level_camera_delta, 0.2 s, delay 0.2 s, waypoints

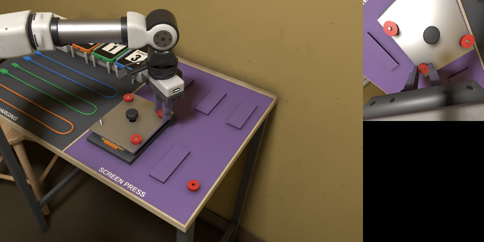R -31 569 626, 0 100 1, -57 -1 82, 25. Base. Camera 1471, 2 69 72, 100 -3 0

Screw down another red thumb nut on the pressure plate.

R501500499500528500508 B500500500
